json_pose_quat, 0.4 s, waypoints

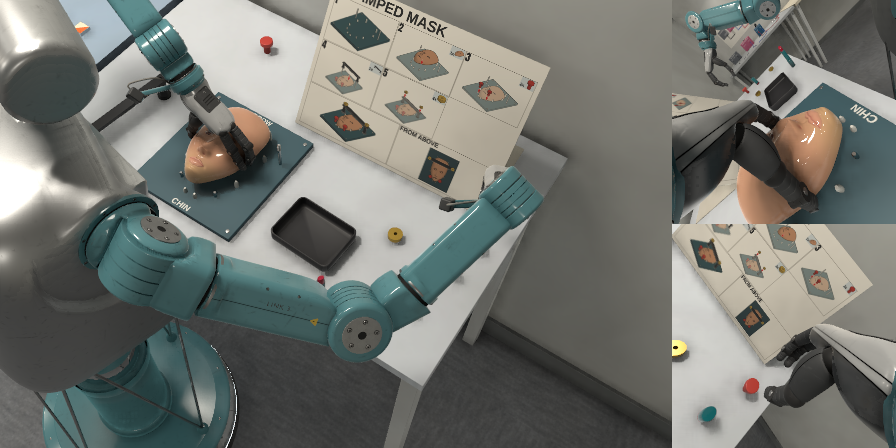R 589 -434 112, 0 0 -100, 87 50 0, 44, tips 15 17 124, 24 76 125, 6 76 125. L 369 19 57, 0 -4 -100, -21 98 -4, 96, tips 15 20 120, 21 -105 124, 5 -108 125. Base. Camera -87 -738 1154, 38 38 -84, 72 -70 2
{"right": {"position": [0.589, -0.434, 0.112], "rotation": [0.002, -0.500, -0.866, 0.001], "gripper": 0.044, "thumb": [0.015, 0.017, 0.124], "index": [0.024, 0.076, 0.125], "middle": [0.006, 0.076, 0.125]}, "left": {"position": [0.369, 0.019, 0.057], "rotation": [0.001, 0.105, -0.994, 0.019], "gripper": 0.096, "thumb": [0.015, 0.020, 0.120], "index": [0.021, -0.105, 0.124], "middle": [0.005, -0.108, 0.125]}, "base": [0.000, 0.000, 0.000]}

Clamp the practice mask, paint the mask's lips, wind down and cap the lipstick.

{"right": {"middle": [0.006, 0.075, 0.125]}, "left": {"position": [0.367, 0.019, 0.049], "rotation": [0.001, 0.107, -0.994, 0.020], "thumb": [0.014, 0.010, 0.122], "index": [0.021, -0.095, 0.127], "middle": [0.004, -0.103, 0.125]}, "base": [-0.001, 0.000, 0.000]}
